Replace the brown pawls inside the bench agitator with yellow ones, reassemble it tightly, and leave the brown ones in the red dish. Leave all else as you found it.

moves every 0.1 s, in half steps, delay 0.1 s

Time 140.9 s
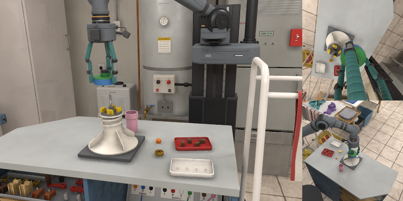C516 R456553493500600500423500564084e508463515

R527498422
R523512436
R514532460
R505544481
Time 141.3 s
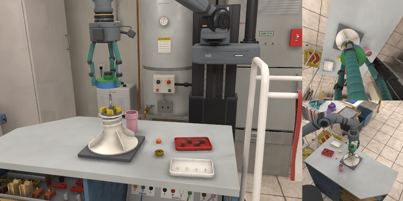C516 R462553477500600501423499564084e511466506

R502546494
R500534500
R500516500
R502502501500498500500
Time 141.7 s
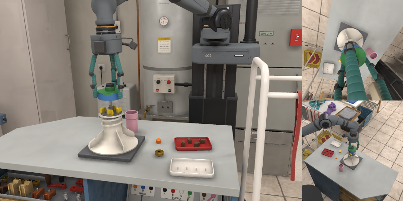C516 R462563475500600500423500564084e510471504

hold
hold
R500502500
R498506499e500512497
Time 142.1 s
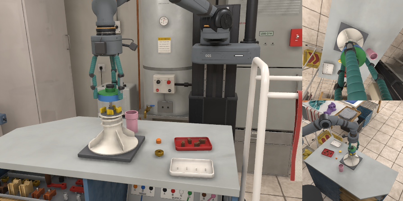C516 R463563475500600500423500563084e510471504

R498508499
R498508499
R500508500
R500508500
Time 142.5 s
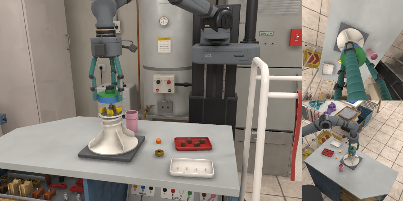C516 R462564475500600500423500563084e510473504

R500508500
R500510500
R500510500
R502510501
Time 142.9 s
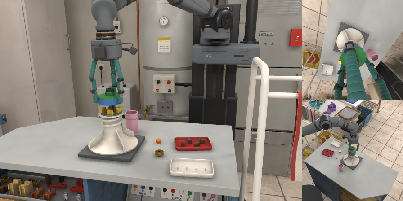C516 R462567475500600500423500563084e510474503

R502510501
R502510501
R500510500
R500510500
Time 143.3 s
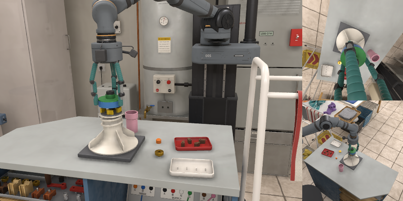C516 R463569475500600500423500563084e510475503

R500510500
R500510500
R500510500
R500512500
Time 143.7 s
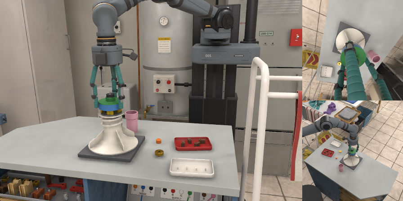C516 R463571475500600500423500563084e510476503

R500512500
R500510500
R500510500
R500510500
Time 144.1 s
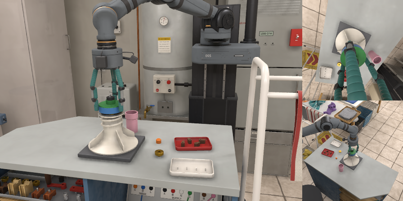C516 R463574475500600500423500563084e509477503

R500510500
R500510500
R500508500
R500500500
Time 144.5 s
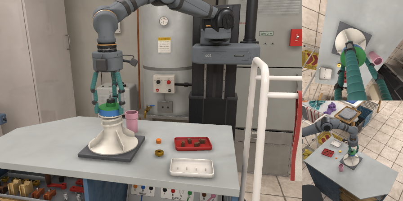C516 R463576475500600500423500563084e509479502

hold
hold
hold
hold
hold
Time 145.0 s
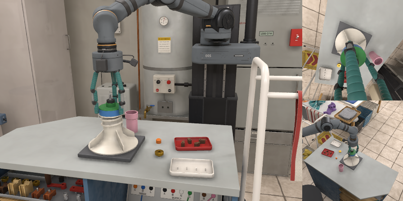C516 R463576475500600500423500563084e509479502

R500500500500500500518
hold
hold
hold
hold
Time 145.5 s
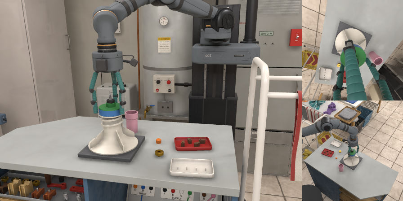C516 R463576475500600500423500563100e509479502

hold
hold
R500482500
R500460500
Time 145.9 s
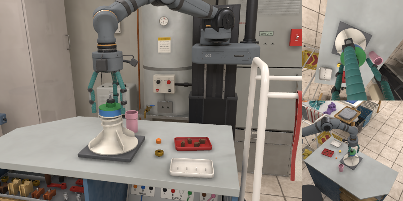C516 R463576475500600500423500563102e509479502

R502432501
R502412501
R507412498500496500500
R518432494501490498500
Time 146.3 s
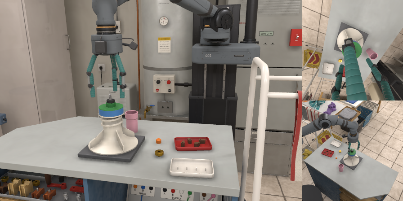C516 R463558475499600500422500562102e512468505

R542458483501474498500
R570486471501454498500
R587500465500444500500
R589508467500442500500
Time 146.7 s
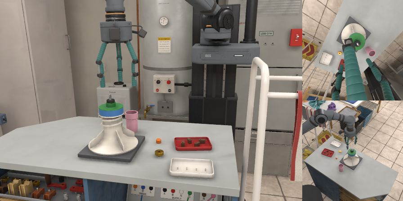C516 R477553469500600500407500536102e522461503

R580518472501442498500
R566530476501444498500
R553546479501444498500
R548560482500442500500e522520479
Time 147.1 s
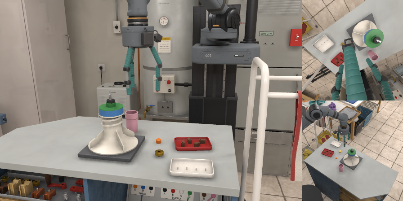C516 R492559464500600500400500492102e531459499

R540574486500442500500
R530586488500444500500
R524596489500444500500
R524602489500442500500
